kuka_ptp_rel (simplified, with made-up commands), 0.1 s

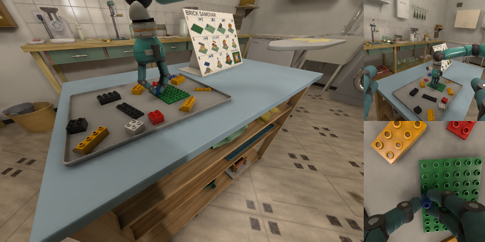R joints 79 69 -66 101 -100 84 -35, 497 -284 815, 1 -7 -100, -7 -99 7, 4, tips 0 -12 145, 12 11 146, -12 8 146. L joints 21 52 31 141 -72 55 -104, 377 175 1135, 46 -89 -7, -89 -46 4, 126, tips 0 75 145, 12 -74 147, -12 -74 147. Torso joints 433. Base. Head -46 38. Camera 163 -62 981, 55 -57 -61, -72 -70 0

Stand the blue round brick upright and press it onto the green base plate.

R: PTP_REL {A1 -0.01, A2 0.00, A3 0.13, A4 -0.52, A5 0.54, A6 0.01, A7 -0.62}
R: GRIP(0.0)
